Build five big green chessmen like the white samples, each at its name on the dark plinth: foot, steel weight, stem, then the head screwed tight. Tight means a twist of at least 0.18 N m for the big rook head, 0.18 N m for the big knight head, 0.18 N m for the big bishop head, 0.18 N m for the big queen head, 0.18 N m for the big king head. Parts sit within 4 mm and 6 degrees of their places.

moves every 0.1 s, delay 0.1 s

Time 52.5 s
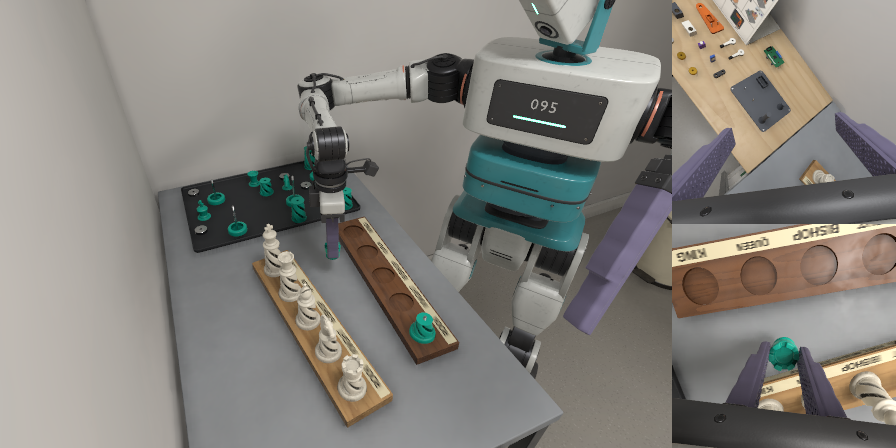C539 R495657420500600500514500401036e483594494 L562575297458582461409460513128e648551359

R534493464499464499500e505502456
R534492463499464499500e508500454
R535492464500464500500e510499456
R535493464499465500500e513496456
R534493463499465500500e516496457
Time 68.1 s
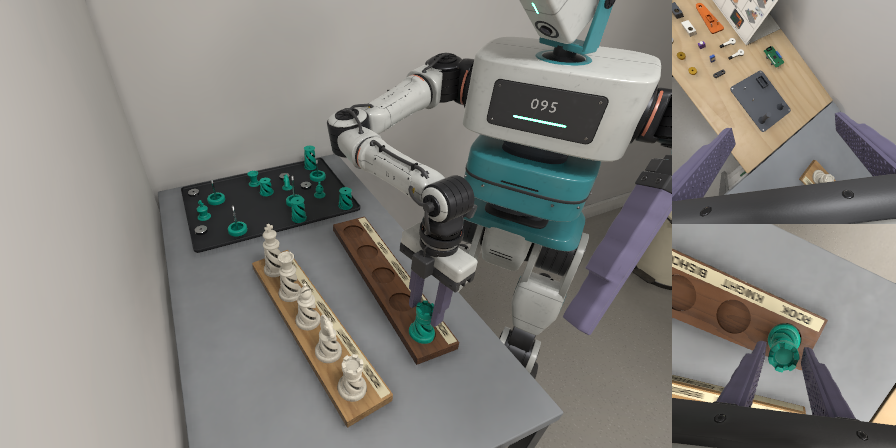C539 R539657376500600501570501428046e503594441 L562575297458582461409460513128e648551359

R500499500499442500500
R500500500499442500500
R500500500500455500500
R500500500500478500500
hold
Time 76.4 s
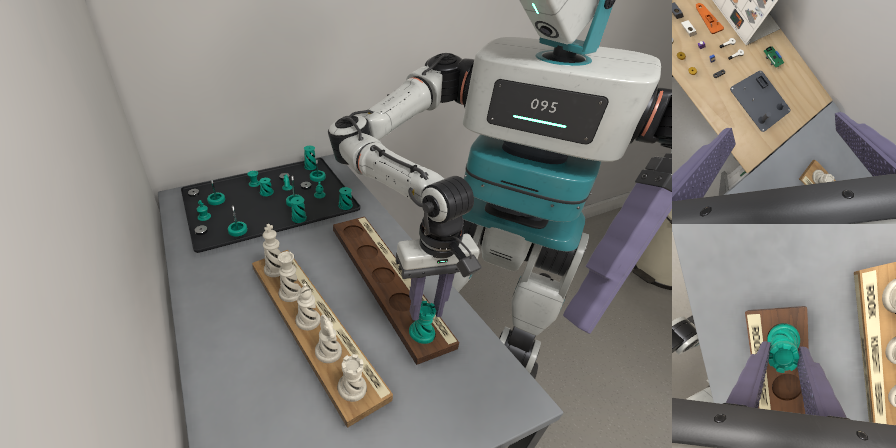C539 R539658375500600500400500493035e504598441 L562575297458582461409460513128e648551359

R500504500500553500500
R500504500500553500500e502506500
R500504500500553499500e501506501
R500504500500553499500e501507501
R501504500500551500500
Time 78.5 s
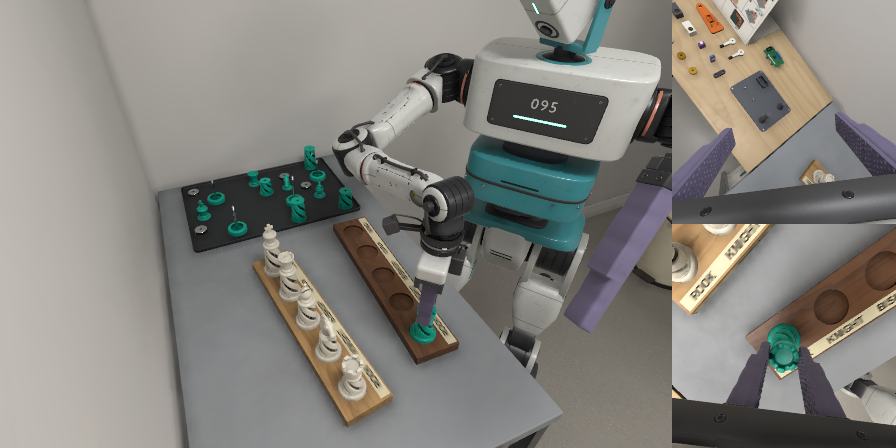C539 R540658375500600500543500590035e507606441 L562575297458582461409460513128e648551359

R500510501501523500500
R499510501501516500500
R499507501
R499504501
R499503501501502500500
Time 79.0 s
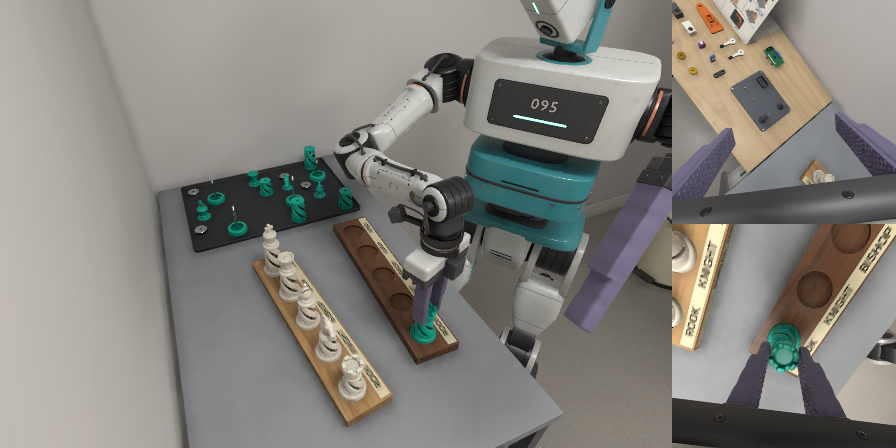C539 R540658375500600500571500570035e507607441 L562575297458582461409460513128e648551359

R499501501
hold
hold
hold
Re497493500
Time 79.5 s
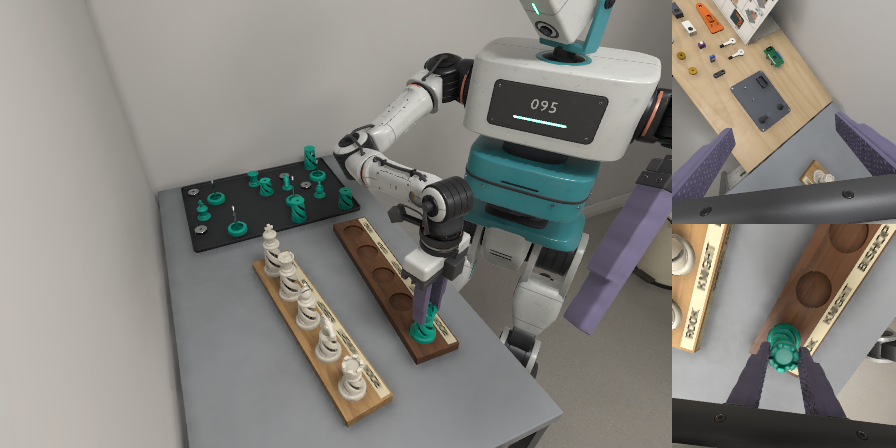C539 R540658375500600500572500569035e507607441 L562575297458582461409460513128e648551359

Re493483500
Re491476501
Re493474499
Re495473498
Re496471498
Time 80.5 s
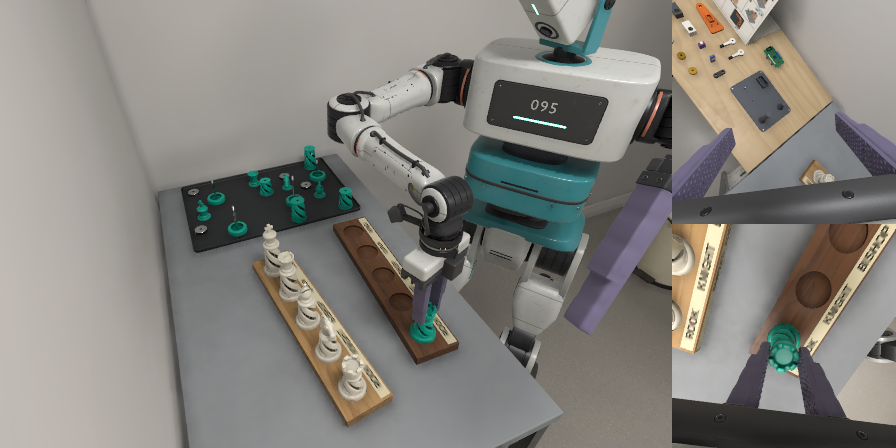C539 R540658375500600500573500569035e503586441 L562575297458582461409460513128e648551359

R500501500500500500514
R500501500500500500510
hold
hold
hold
hold
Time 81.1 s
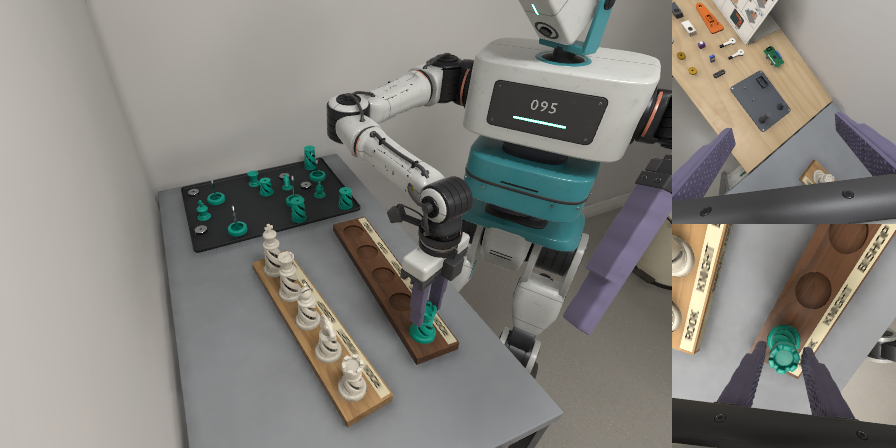C539 R539658376500600500573500569045e502586441 L562575297458582461409460513128e648551359

R500490501
R499472503
R493466513
R486475528500499500500
R480488540e476493535
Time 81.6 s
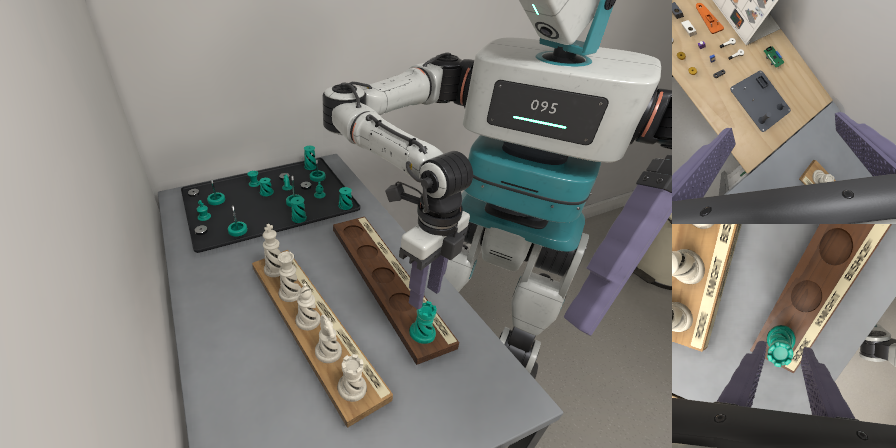C539 R538649378500600500572500569045e500582443 L562575297458582461409460513128e648551359

R478497546501498500500e475497542
R478502548e478500544
R478503548501499500500e480502548
R477502548501498500500e483502551
R477502548e487501552
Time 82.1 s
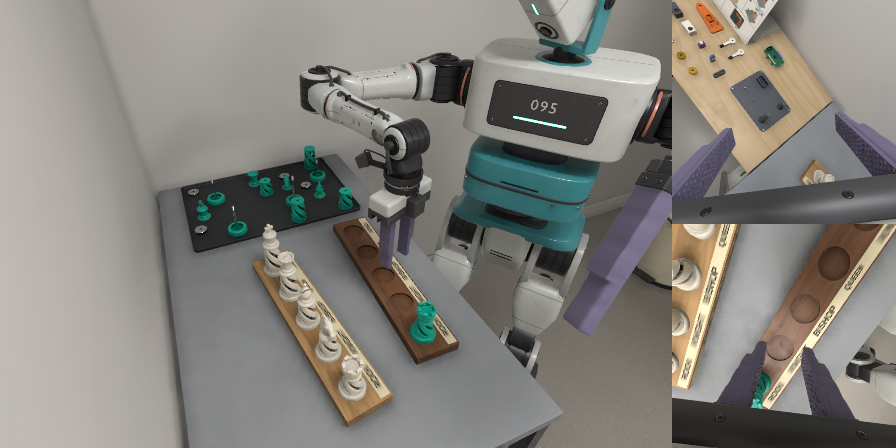C539 R525646405500600499570501571045e487581467 L562575297458582461409460513128e648551359

R477503548501499500500
R477503548501498500500
R477502548
R478502548501499500500
R479503549501498500500
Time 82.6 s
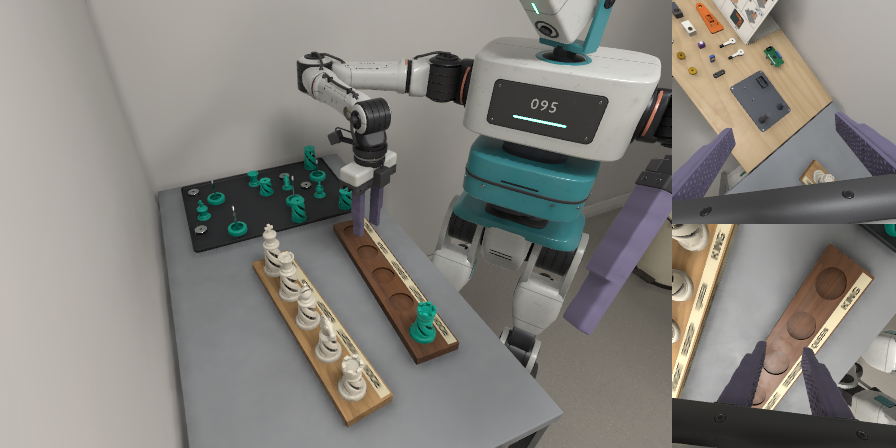C539 R512647431500600499568501573045e483582498 L562575297458582461409460513128e648551359

R480503549
R481502549501499500500
R482502549501499500500
R483502550501498500500
R485502550e534502548
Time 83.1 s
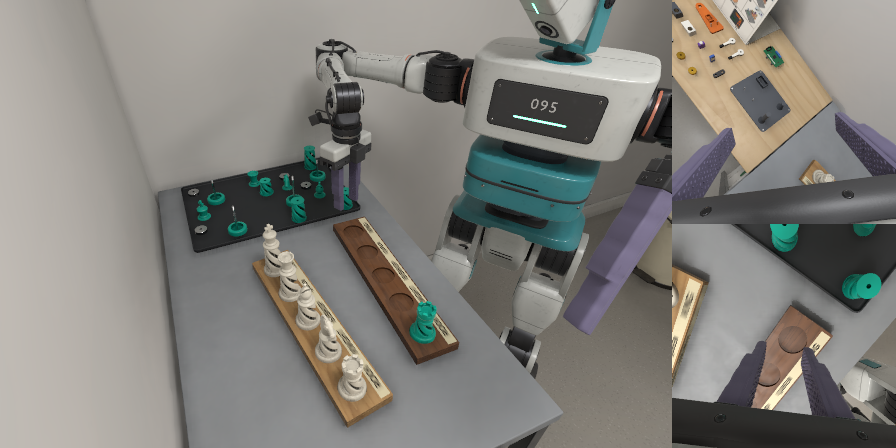C539 R501648458500600499566501575045e492583531 L562575297458582461409460513128e648551359

R486502550501499500500e537503544
R486502551501498500500e541503540
R486502551e543503536 Le500500499
R487502551501499500500e544503531
R486502551501499500500e542501525
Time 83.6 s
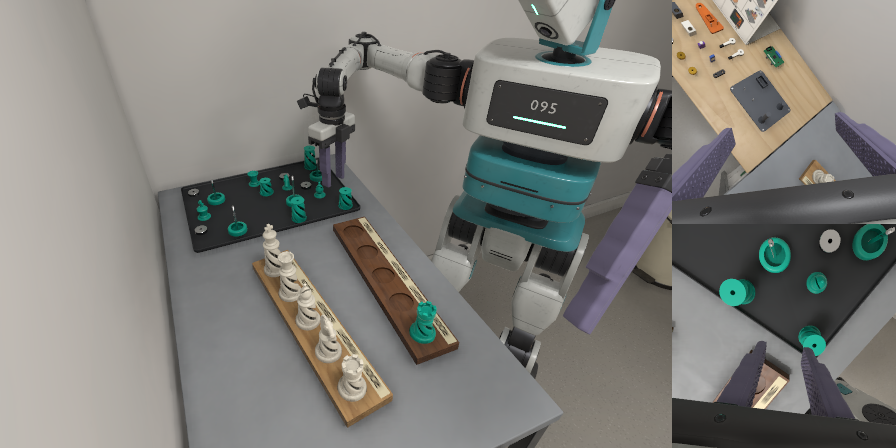C539 R492649486500600499564500577045e515585556 L562575297458582461409460513128e648551359

R486502551501498500500e539502519
R486502550
R487502550501499501500
R487502551501498501500
R486502551e523500506
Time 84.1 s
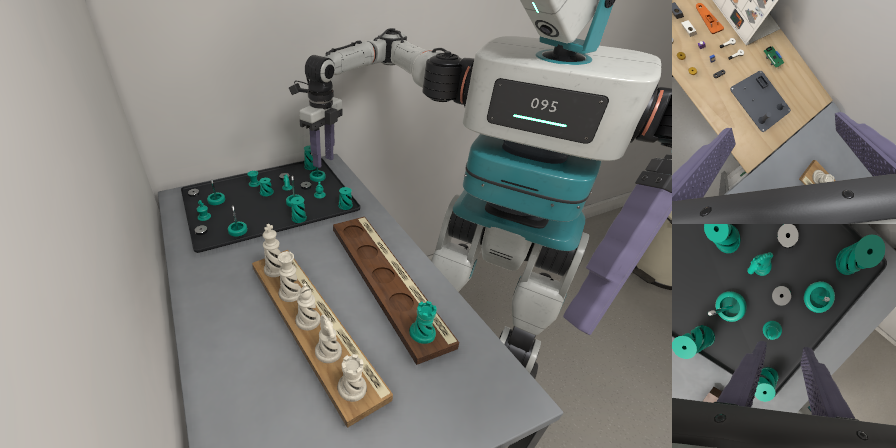C539 R485651514500600499562500579045e536585567 L562575297458582461409460513128e648551359

R488506545501499500500e516504504 Le498502500
R491514533501499500500
R494516520
hold
R500501501
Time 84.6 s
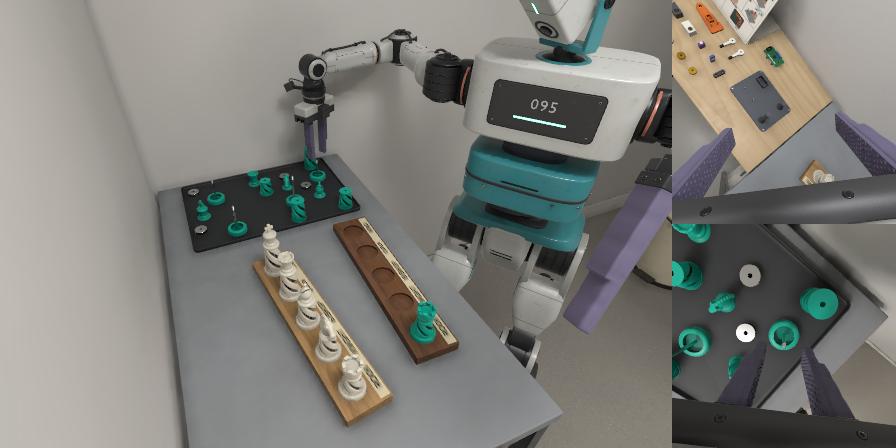C539 R479656533500600500560500580045e545586569 L562575297458582461409460513128e648552359

hold
R500500500
R499507500
R499519500
R499524499
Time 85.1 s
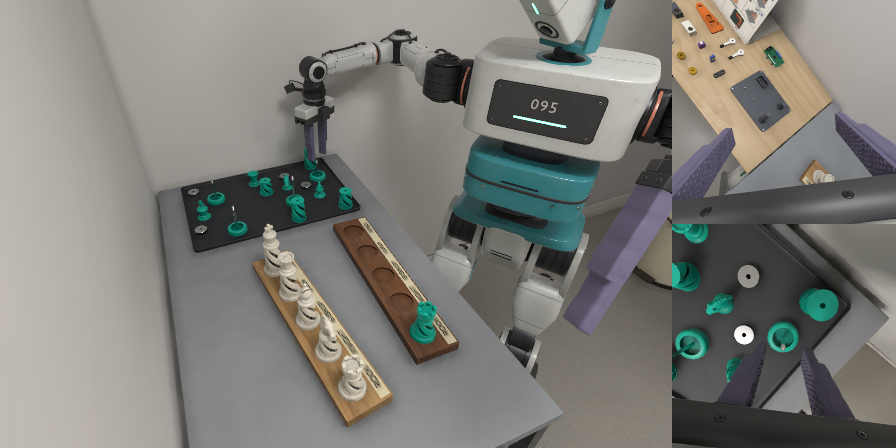C539 R479658533500600500560500580045e545586569 L562575297458582461409460513128e648552359

R499523499
R499517500e498507499
hold
R500501500
hold
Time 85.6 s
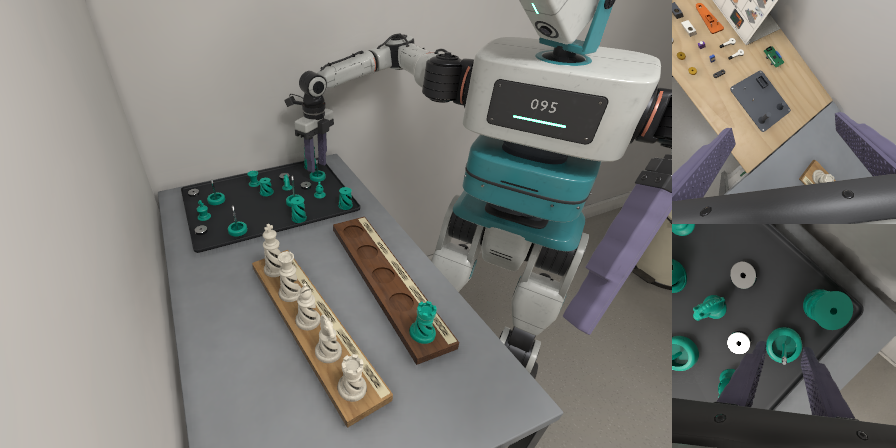C539 R479667532500600500560500580045e544589568 L562575297458582461409460513128e648552359

hold
R500500500500500500460
R500500500500500500460
R501500500500500500460
hold
R500500500
R500500500500500500469
hold
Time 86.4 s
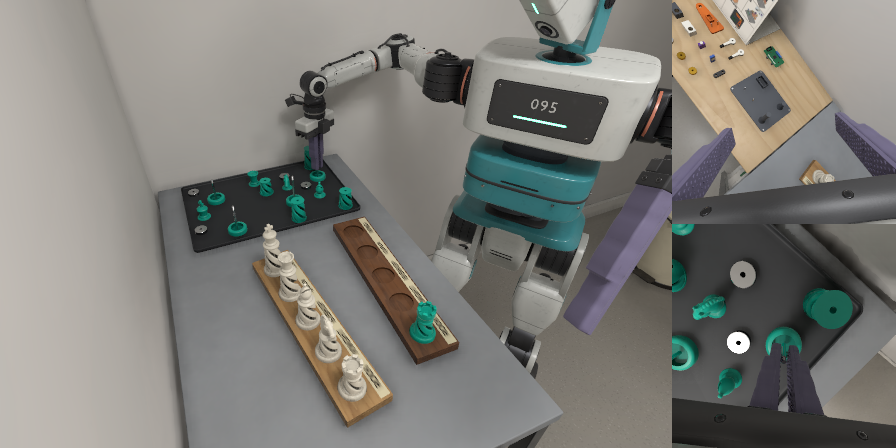C539 R479667532500600500560500580005e544589569 L562575297458582461409460513128e648552359

R500500500
hold
hold
hold
hold
R500490499
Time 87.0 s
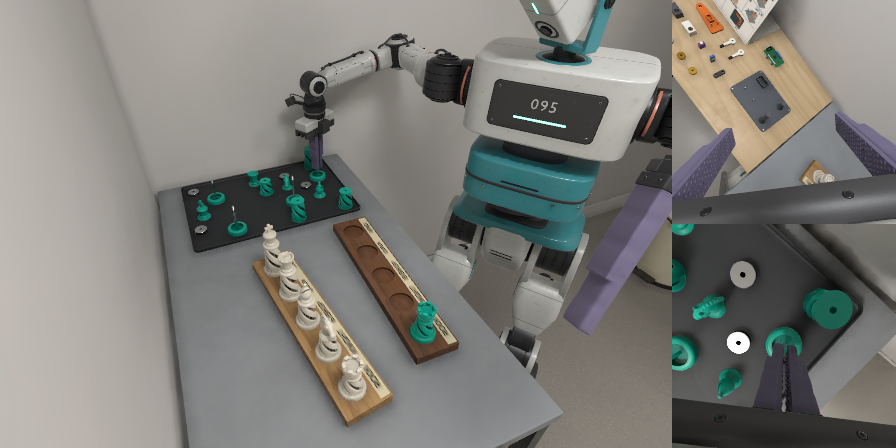C539 R479667532500600500560500580005e544589569 L562575297458582461409460513128e648552359

R500472499
R502464492500499500500
R505469479500497500500e494495499
R507479467500494499500e486500497
R508490458500490499500
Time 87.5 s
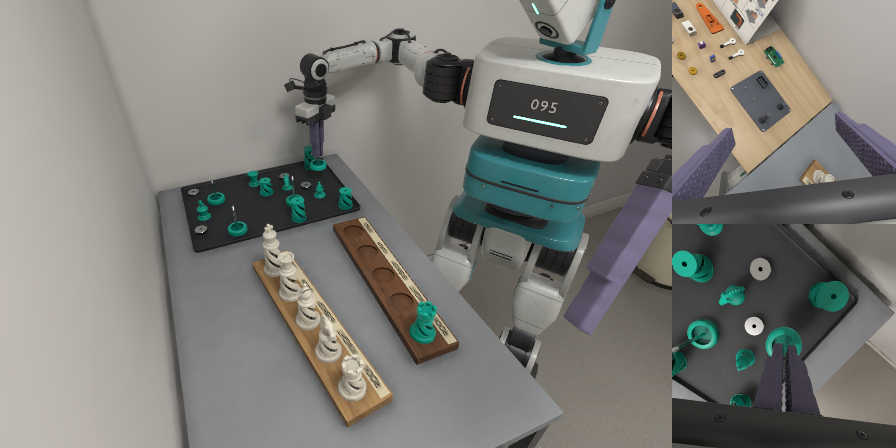C539 R480653526499600501557500582005e543586569 L562575297458582461409460513128e648552359

R510497453499489500500
R511499450499489500500
R512499448499489500500
R512499448500489500500e461503482
R511499448500489500500
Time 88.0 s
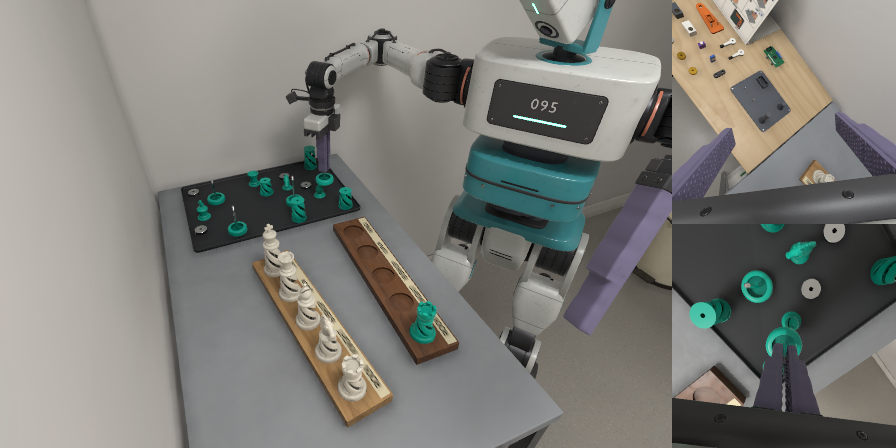C539 R487651499500600501539500592005e529584564 L562575297458582461409460513128e648552359

R511499448499490499500
R512499448499490499500
R512498449499489500500
R514498449499489500500
R516498449499489500500
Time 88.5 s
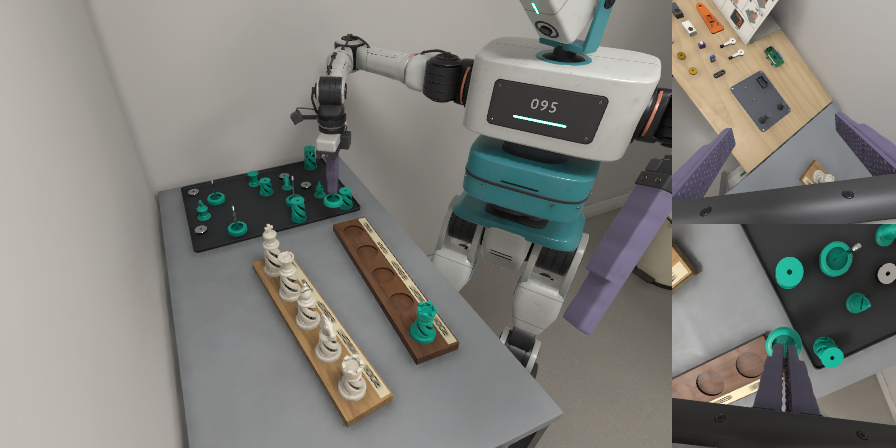C539 R494651471500600501520499598005e505584547 L562575297458582461409460513128e648552359

R518499450499489500500
R519499451499489499500
R521498452499489499500
R523498452499489500500
R524499452499489500500e484496442 Le499500500
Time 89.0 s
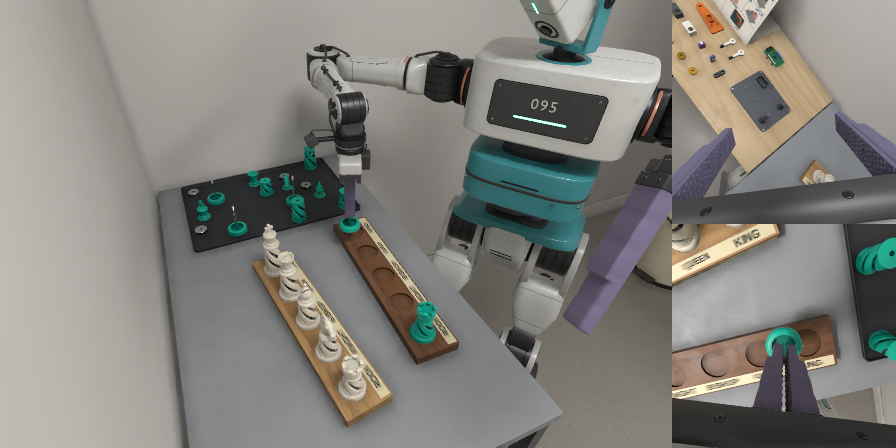C539 R505650444500600500498500600005e487583519 L562575297458582461409460513128e648552359

R524499453500489500500e489494443
R524498453499489500500
R525498453499489500500
R525498453499489500500
R525498453499489500500
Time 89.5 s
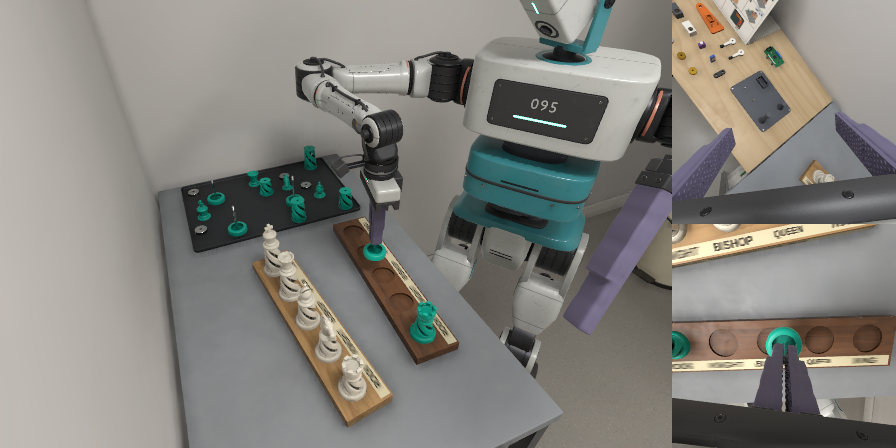C539 R519649417500600501477499597005e483582486 L562575297458582461409460513128e648552359

R523500456499490500500
R520502462499490500500e513498459
R515508471499492500500e510500472
R510519481499496500500
R505521490
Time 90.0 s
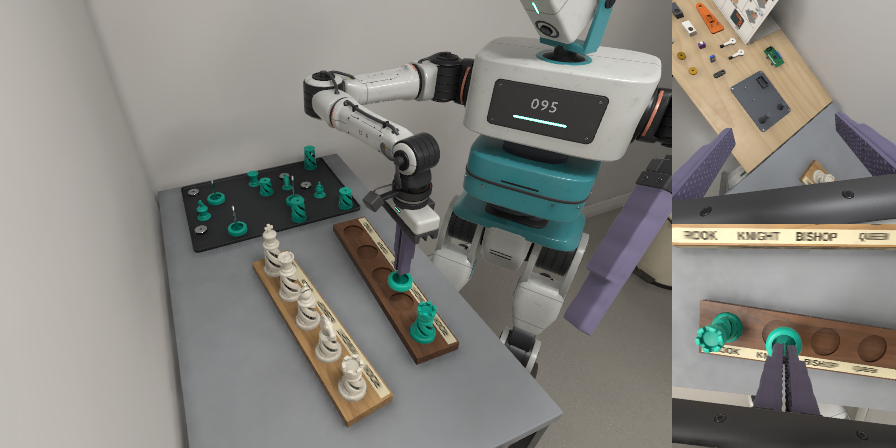C539 R530651397500600501461499592005e489582461 L562575297458582461409460513128e648552359

hold
hold
hold
R500500500
R500505500
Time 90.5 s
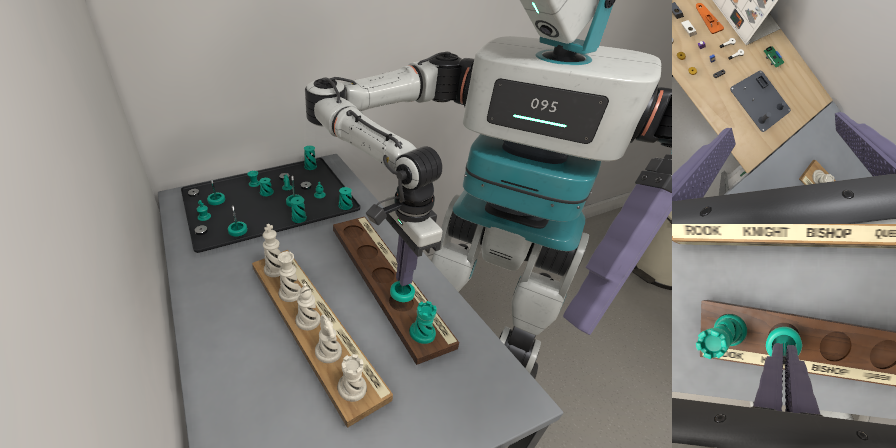C539 R531656396500600500461500592005e491584459 L562575297458582461409460513128e648552359

R500512501
R500515501
R500514500
R500512500
R500510500
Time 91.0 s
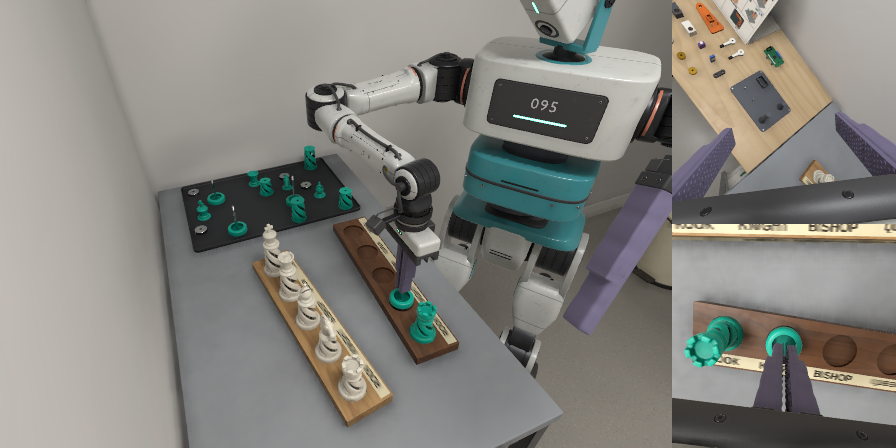C539 R531662396500600500461500592005e491587459 L562575297458582461409460513128e648552359

R500507500
hold
hold
R500501500500500500540
hold
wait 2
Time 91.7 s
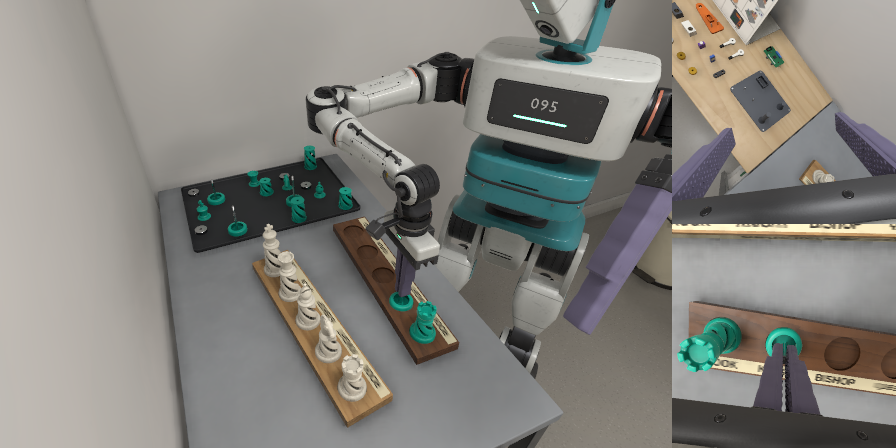C539 R531664396500600500461500592005e491589459 L562575297458582461409460513128e648552359

hold
hold
hold
hold
R500490500
R500471500
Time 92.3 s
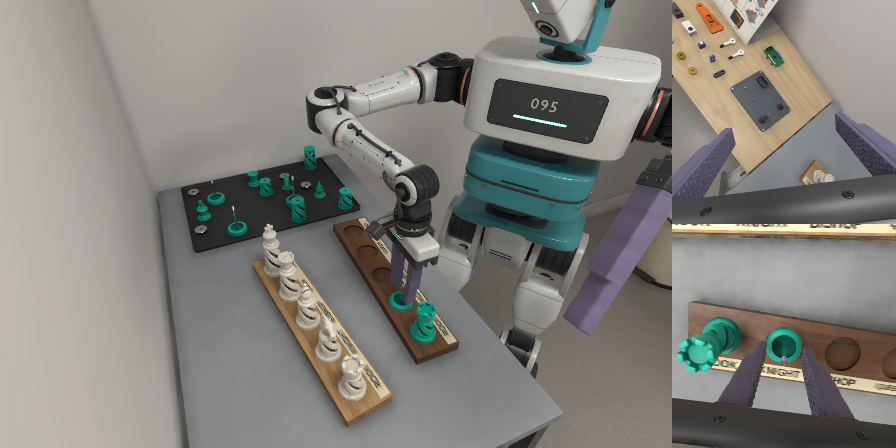C539 R531664396500600500461500592045e491589459 L562575297458582461409460513128e648552359

R500458500e498479501
R499455501e499477502
R491460505e497481508
R477467512500500502500e493484519
R464477519499500503500e490490529
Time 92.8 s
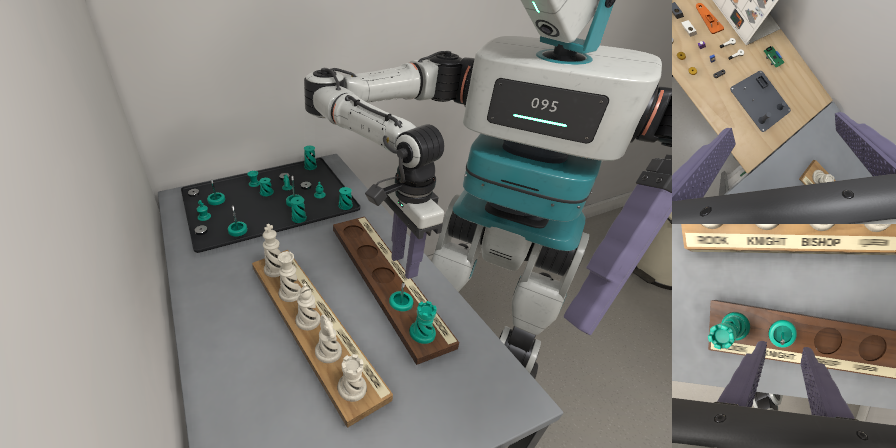C539 R530644397500600500461500592045e490579461 L562575297458582461409460513128e648552358

R456488523499500503500e488496538
R452496525499500504500e489499542
R450497526499500504500
R451497526499500504500
R451497526499500504500
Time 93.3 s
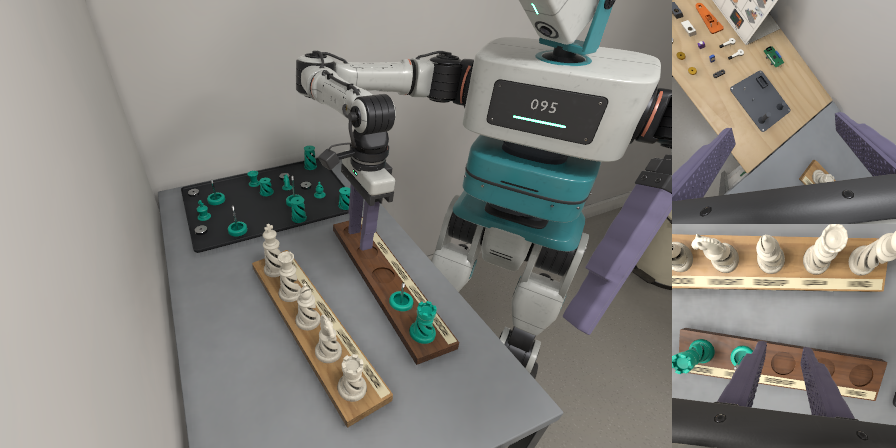C539 R505637409493600497461500592045e484577481 L562575297458582461409460513128e648552359

R451497526499500505500
R451497526499500505500
R451497526499500504500
R450497525499500504500
R450496525499500505500e505499528
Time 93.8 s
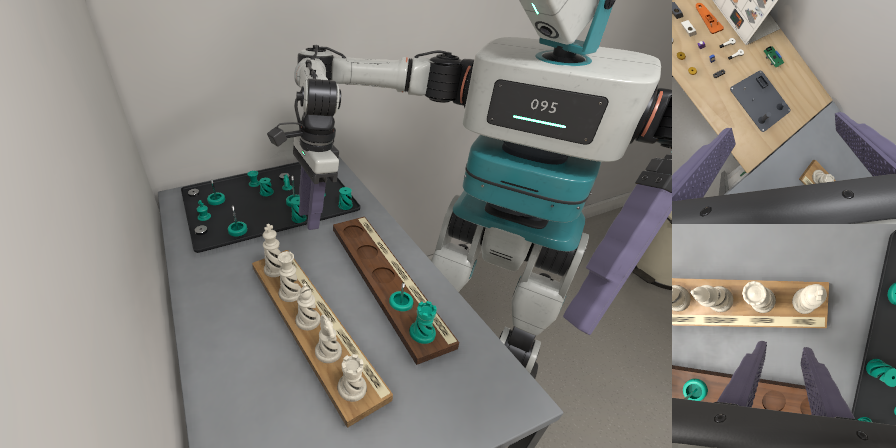C539 R478635423486599494460500592045e483579501 L562575297458582461409460513128e648552359

R451496526498500505500
R451496526498501504500
R451497526499501504500
R451497525499500505500
R451496525499500505500
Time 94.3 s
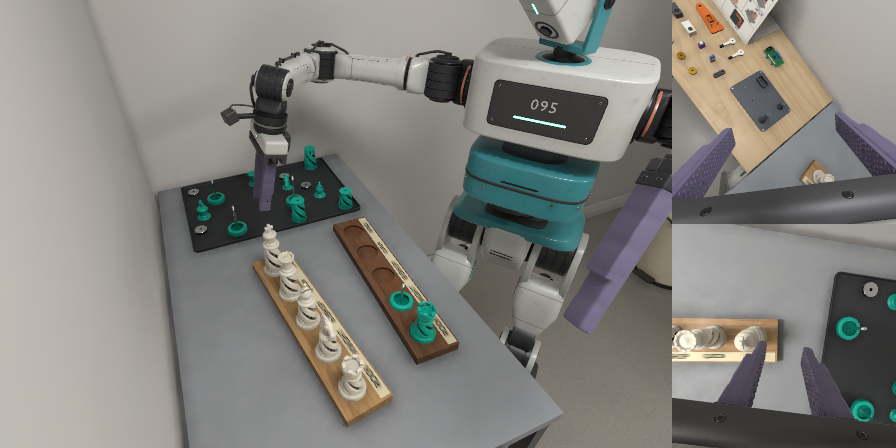C539 R450634437479597491461500592045e486580514 L562575297458582461409460513128e648552359

R451496525498500505500
R451496526498500505500
R450496526499500505500
R451496526499501504500
R452498524498501504500
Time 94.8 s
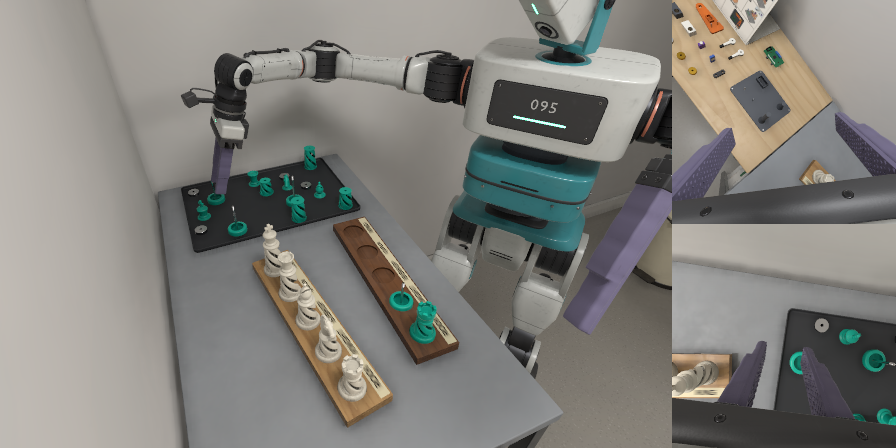C539 R423631451472595488460500592045e487581518 L562575297458582461409460513128e648552359

R454501523498500505500e499498494
R463510518499500505500e499499495
R477521511e499502496
R489529504
R496529500
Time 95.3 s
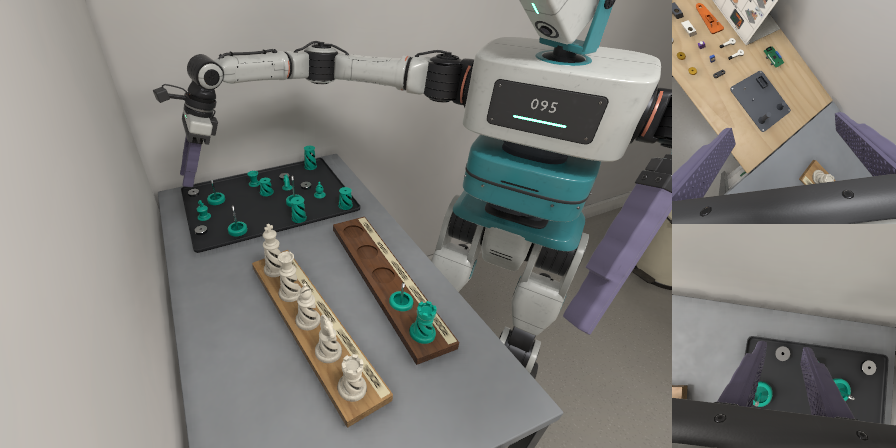C539 R402636462466593485460500592045e486581514 L562575297458582461409460513128e648552359

R500529500
R500529500
R500529500
R500529499
R500529500
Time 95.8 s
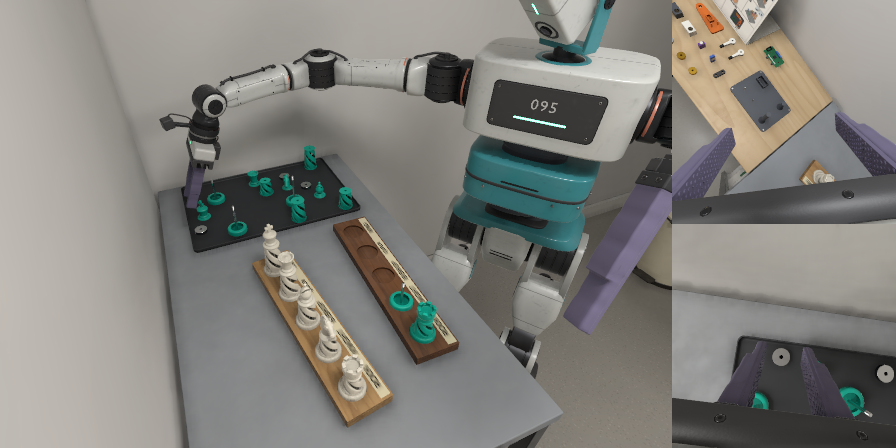C539 R400652462466593486461500592045e486585514 L562575297458582461409460513128e648552359

R501529500
R501522500
R500510500
hold
hold
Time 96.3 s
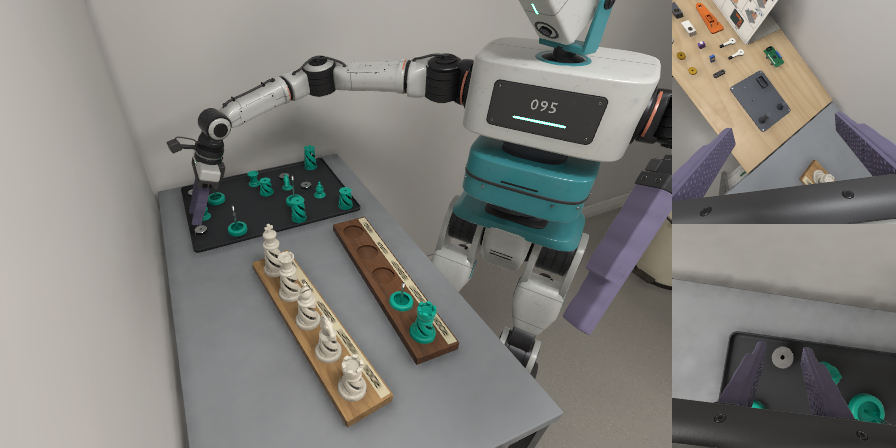C539 R400665462466593486461500592045e485588512 L562575297458582461409460513128e648552359

hold
hold
R500510500
R499521501
R499524501
R500519501
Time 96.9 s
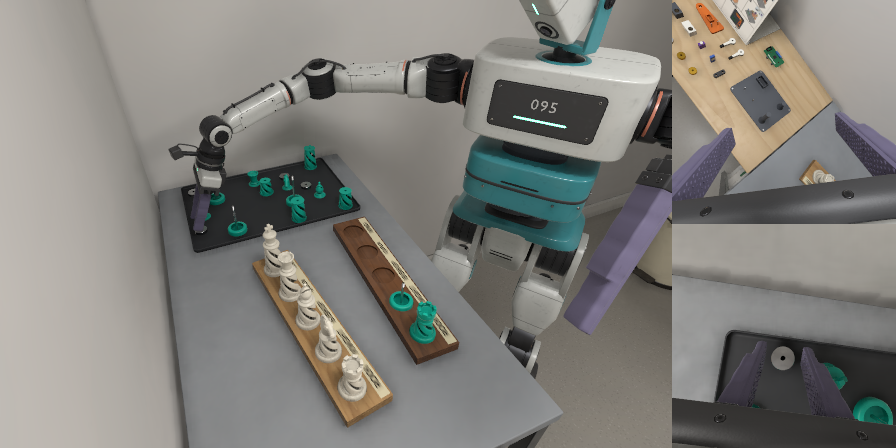C539 R400670462466593486461500592045e485589511 L562575297458582461409460513128e648552359

R500510500
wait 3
R500500500500500500460
R500500500500500500460
R500500500500500500460
hold
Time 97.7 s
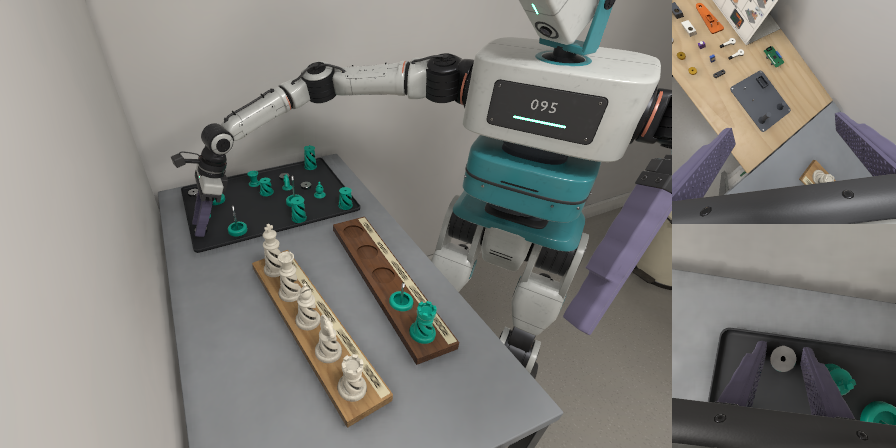C539 R400674462466593486461500592045e485591510 L562575297458582461409460513128e648552359

R500500500500500500466
hold
R500490500
R500471500
R500457500
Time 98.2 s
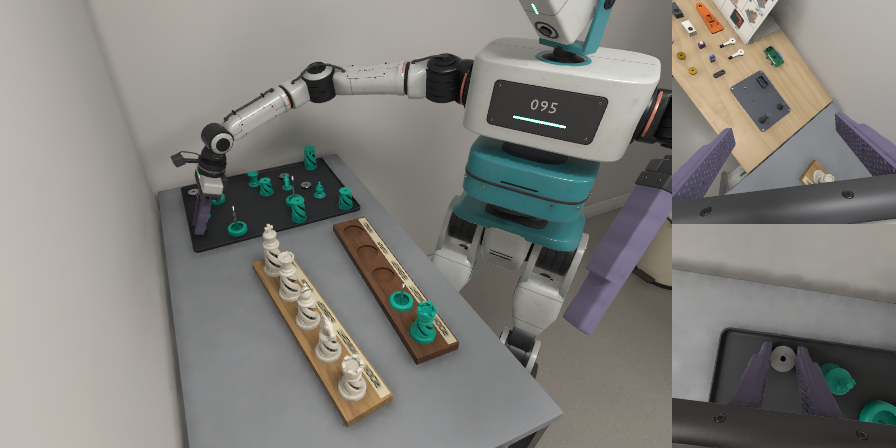C539 R400673462466593486461500592031e485590510 L562575297458582461409460513128e648552359

R501454500e502486509
R505456498e501487508
R512459494e502490510
R524467487500497500500e505493514
R537479479500491500500
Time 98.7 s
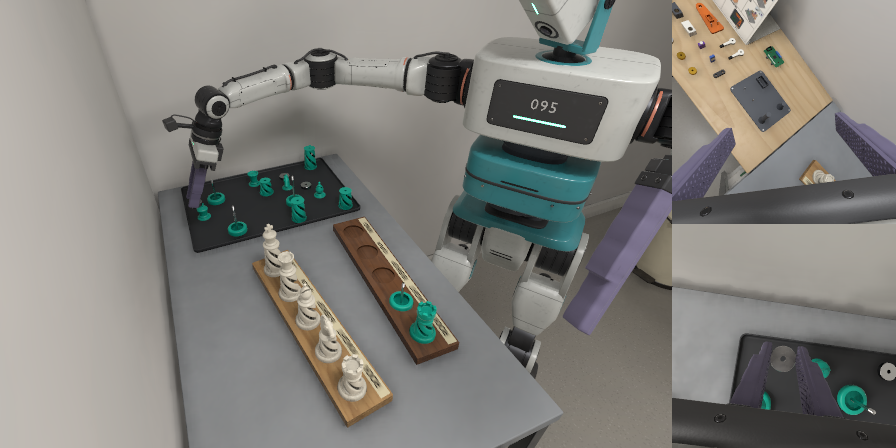C539 R403649461465593485461500592031e486584516 L562575297458582461409460513128e648552359

R546489474500489500500
R549492473500489499500
R549493473500490499500
R550494472499490499500
R550494472500490498500
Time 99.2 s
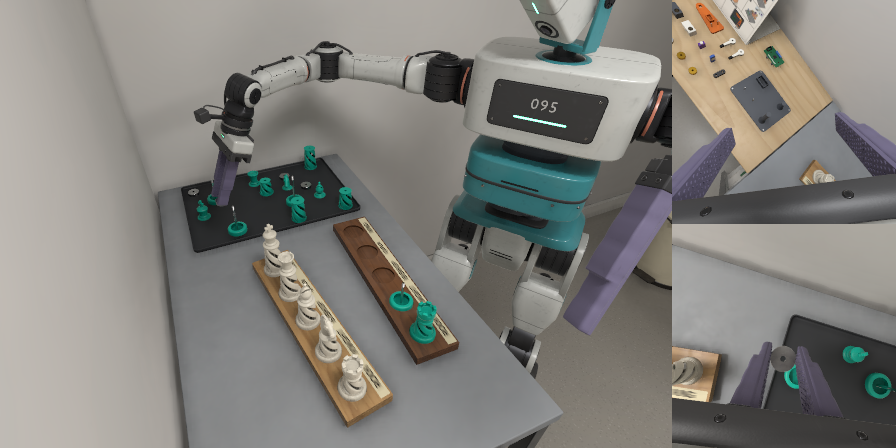C539 R427641448467592480445499584031e490583525 L562575297458582461409460513128e648552359

R550494472500490498500
R550494472500490499500
R550494473500490499500
R550493473500490499500
R549493473500490499500e494495486 Le499500500
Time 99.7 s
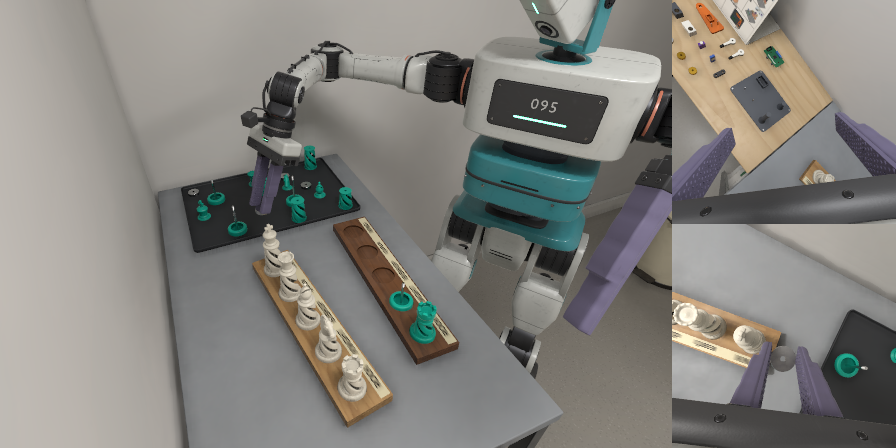C539 R454637434472593474431499572031e489583524 L562575297458582461409460513128e648552359

R549493472500490499500
R549492472500490499500
R550494473500490499500
R550493474500490500500
R549492474500491500500
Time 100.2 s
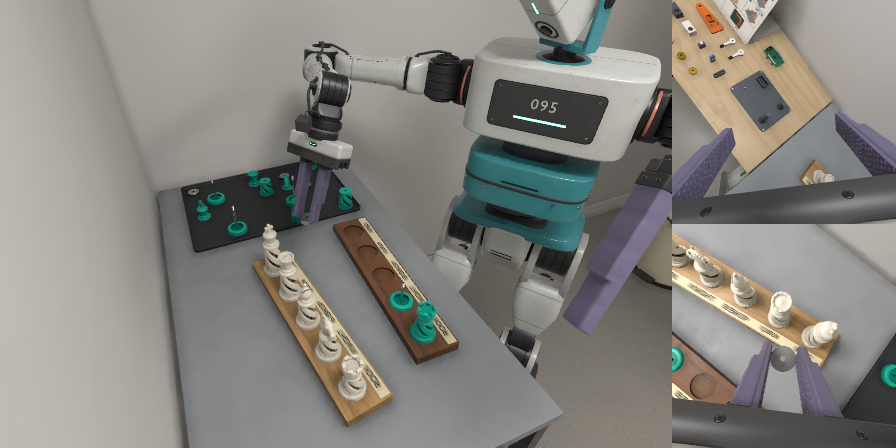C539 R482633419478593470418499558031e485580513 L562575297458582461409460513128e648552359

R549493473499491499500e495491464
R549493473499490499500e497488462
R549492473500490499500
R549492473500490499500
R549493474500489500500
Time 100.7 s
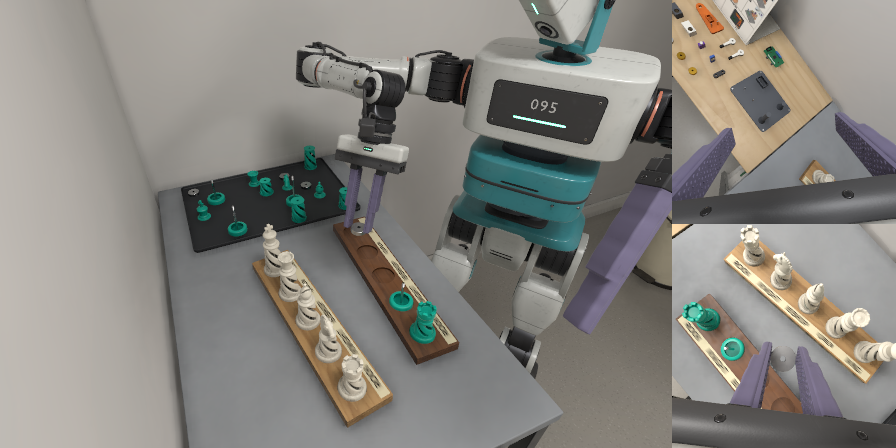C539 R510629405484593466409500542031e483576492 L562575297458582461409460513128e648552359

R543501477499490500500
R533513482499494499500
R521523489500497499500
R509527496
R502529499e498511501
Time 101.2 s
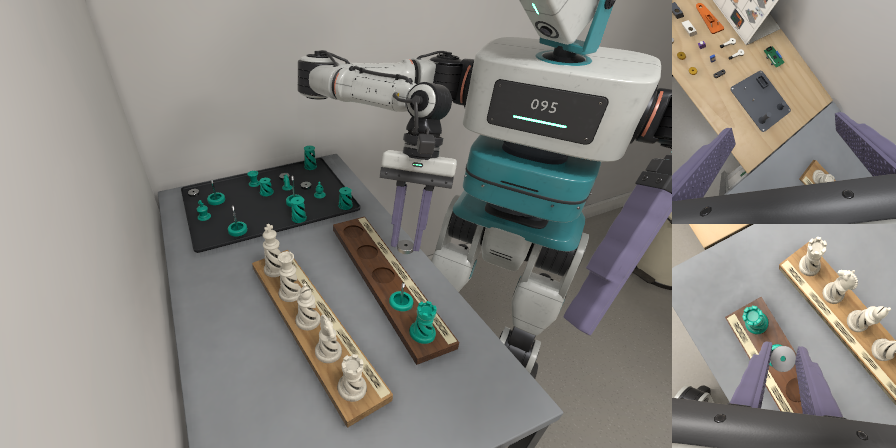C539 R530631394489593465404500530031e486576472 L562575297458582461409460513128e648552359

R500529500e499510501
R500529501
R500529500
R500522500
R500509500
